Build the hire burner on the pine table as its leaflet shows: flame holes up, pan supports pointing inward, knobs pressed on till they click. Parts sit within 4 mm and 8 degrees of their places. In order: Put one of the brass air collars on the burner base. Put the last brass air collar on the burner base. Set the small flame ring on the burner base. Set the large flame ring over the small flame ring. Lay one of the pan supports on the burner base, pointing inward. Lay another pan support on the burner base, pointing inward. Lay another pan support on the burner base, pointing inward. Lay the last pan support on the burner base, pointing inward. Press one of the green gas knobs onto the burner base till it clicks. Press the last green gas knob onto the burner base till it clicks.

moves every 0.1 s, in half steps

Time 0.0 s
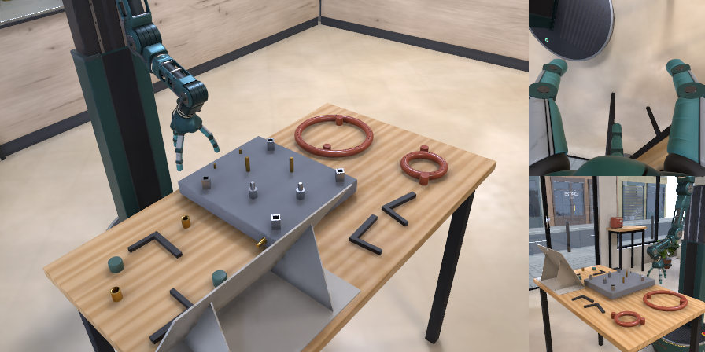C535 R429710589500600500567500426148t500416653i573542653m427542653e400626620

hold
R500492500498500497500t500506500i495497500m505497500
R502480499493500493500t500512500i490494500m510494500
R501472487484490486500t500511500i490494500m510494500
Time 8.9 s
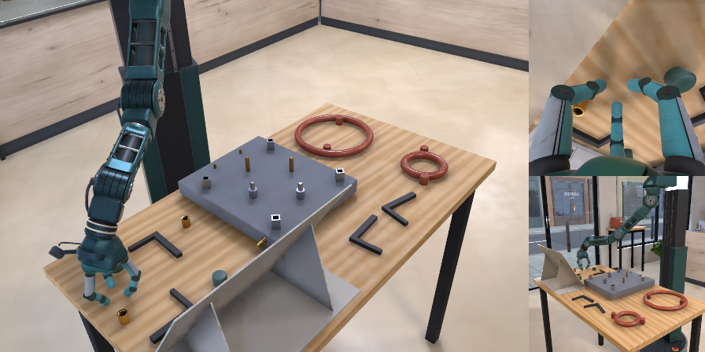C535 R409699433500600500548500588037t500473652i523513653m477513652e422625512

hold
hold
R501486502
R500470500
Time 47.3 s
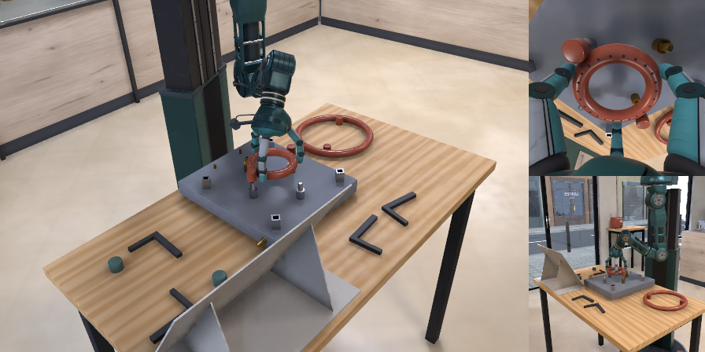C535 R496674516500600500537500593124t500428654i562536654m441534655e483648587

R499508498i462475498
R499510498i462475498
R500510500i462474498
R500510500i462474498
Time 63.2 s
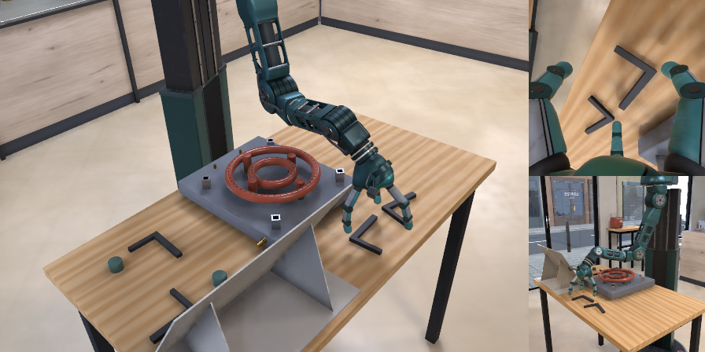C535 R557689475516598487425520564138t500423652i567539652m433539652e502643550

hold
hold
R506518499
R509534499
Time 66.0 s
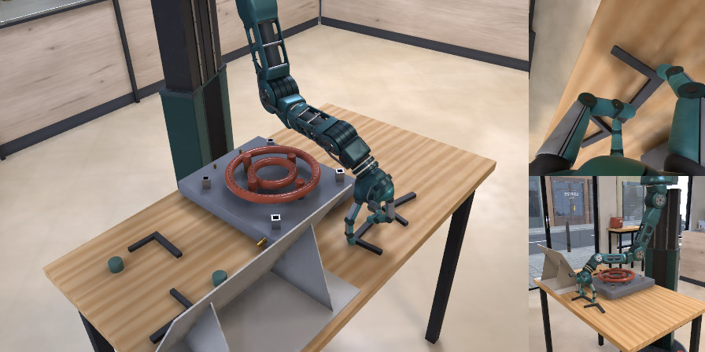C535 R558698475515598487425520563090t500520623i561535654m439535654e502643550

R498456501499498503500
R486438500502494515500
R469434503507490531500
R457442503508488540500
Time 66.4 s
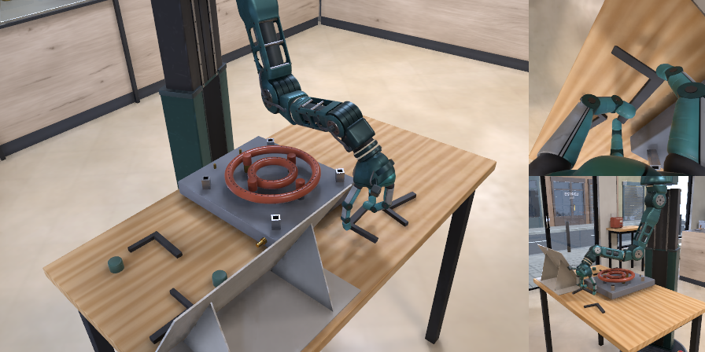C535 R555688475506599489421512561090t500519623i561535654m439535654e504642548

R454456505511486545500
R452468506512484546500
R452470506511484545500
R450476507513486544500
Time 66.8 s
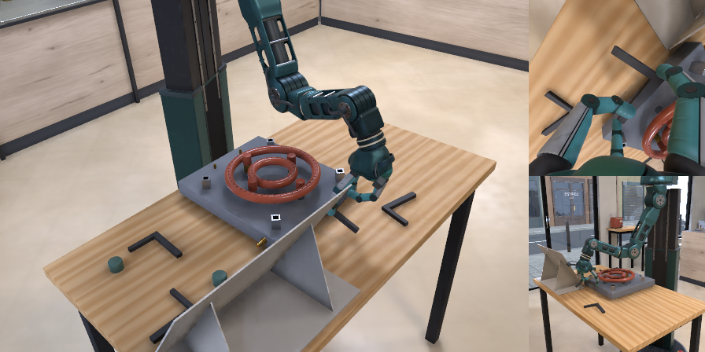C535 R543680477473596495416479551090t500519623i561535654m439535654e508639542

R449478508514486545500
R450480510514486545500
R450480510514486545500
R449482508516486544500
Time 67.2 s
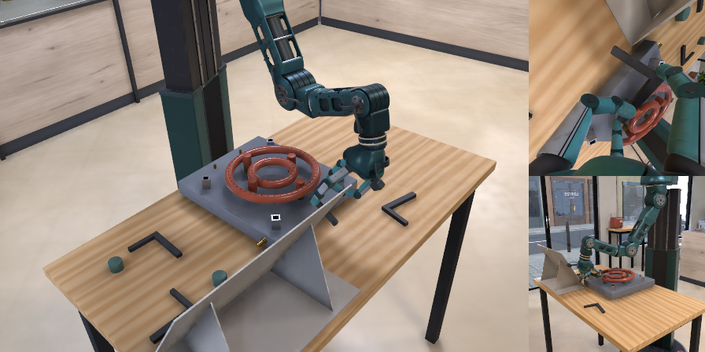C535 R531676478444583500424448539090t500519623i561535654m439535654e513635539

R447484510516486544500
R448484511515486543500
R448486511515486543500
R446488512516488544500
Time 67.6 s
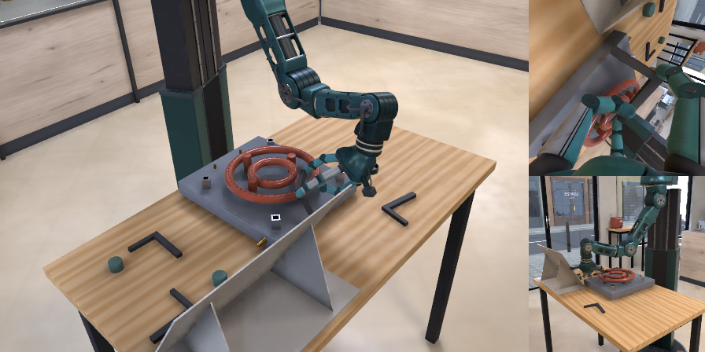C535 R519673480422562501440424525090t500519623i561535654m439535654e515633537

R446488512518488543500
R449490513517488542500
R449494513518488540500
R446498515519488542500
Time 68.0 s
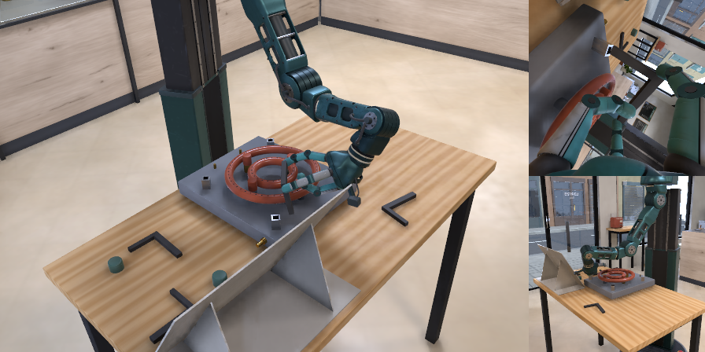C535 R508670483407536500464407510090t500519623i561535654m439535654e516633538

R450502515520488539500
R466514514516492525500
R485522507509498511500
R495516503502500503500
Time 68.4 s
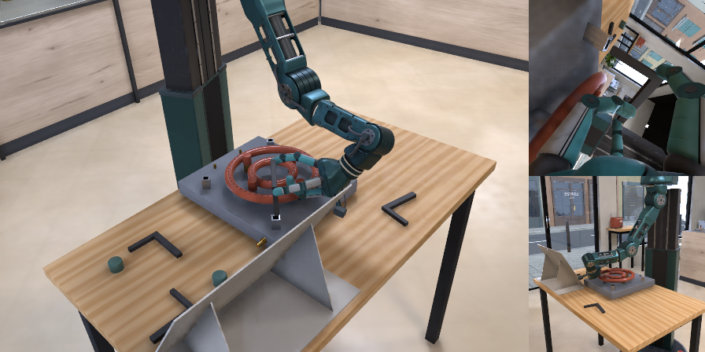C535 R501672485402521498479402500090t500519623i561535654m439535654e515634538

hold
hold
hold
R500500500498500501500
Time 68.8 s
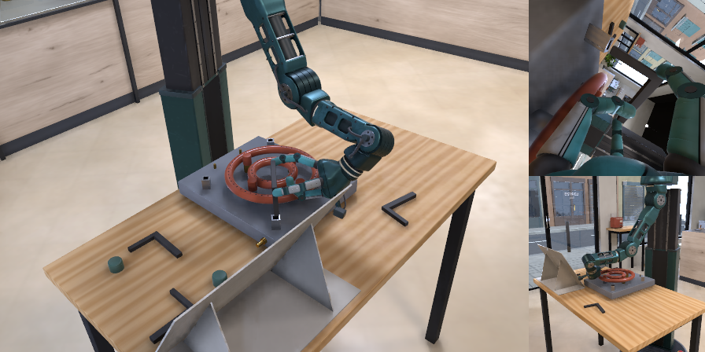C535 R501673485402520498480402500090t500519623i561535654m439535654e515634538

R501504497498502504500
R501506497496502505500
R501508497498502504500
R500510500
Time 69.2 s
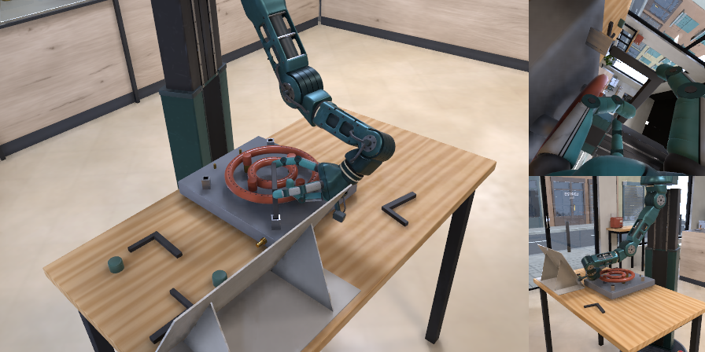C535 R501675484402518499482402502090t500519623i561535654m439535654e516633537

R500512500
R500512500
R500510500
R500510500
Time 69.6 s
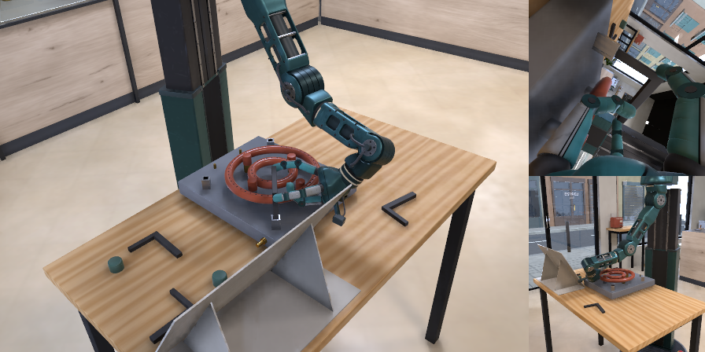C535 R501677484402518499482402502090t500519623i561535654m439535654e517632536

R500512500
R500512500
R501510502
R501510502
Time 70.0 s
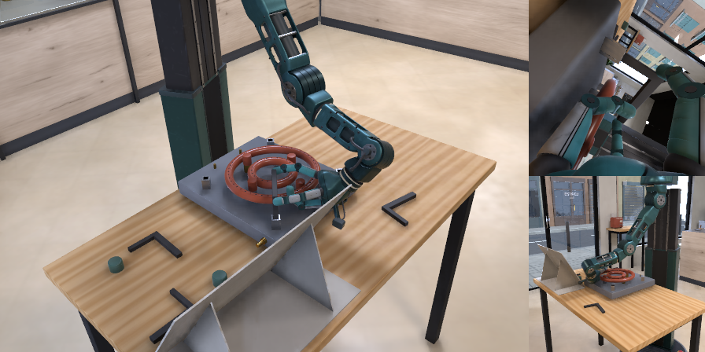C535 R501680484402518499482402502090t500519623i561535654m439535654e517632536

R500512500
R500512500
R500510500
R500508500
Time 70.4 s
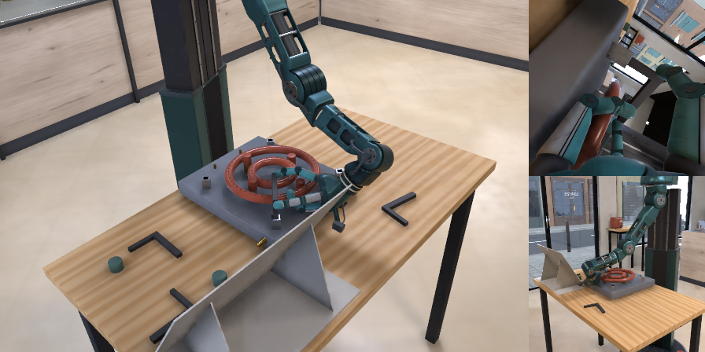C535 R501682484402518499482402502090t500519623i561535654m439535654e518631535

R500504500
hold
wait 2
Rt500509487i505503500m495503500
hold
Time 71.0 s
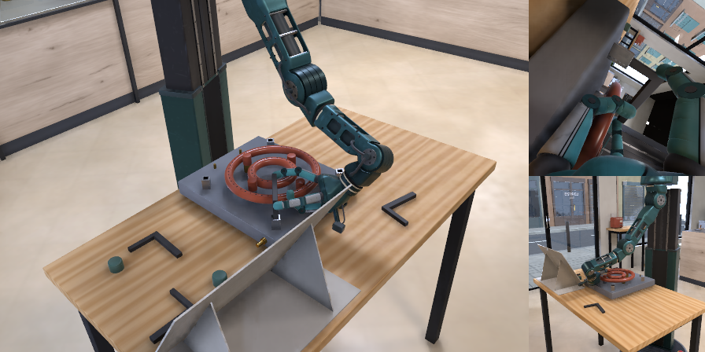C535 R501682484402518499482402502092t500521621i562536654m438536654e518631535

Rt500508488i505503500
Rt500503492i506503500m495503500
Rt500501494i503502500m495503500
Rt500500495m498501500
